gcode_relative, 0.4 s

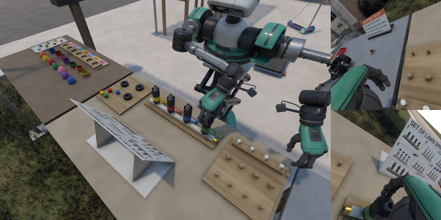R 530 191 133, 0 1 -100, 97 -25 0, 43, tips 18 19 124, 26 75 125, 8 80 125, -10 42 57, -22 41 51. L 480 513 124, -1 0 -100, -76 -65 1, 39, tips 15 -20 125, 24 -73 125, 6 -73 125, -10 -40 66, -21 -39 59. Base. Camera 991 374 699, -48 -48 -73, -67 74 -3

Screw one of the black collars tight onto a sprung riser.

T1 G91 G1 X-0.2 Y-0.2 Z11.1 A0.0 B0.0 C0.0 S49.7
T1 M100 (thumb) -0.7 -9.1 1.2
T1 M100 (index) 1.3 6.0 0.7
T1 M100 (middle) 0.9 8.8 0.6
T1 M100 (ring) 0.9 -0.9 0.9
M100 (base) -0.2 -0.2 0.0
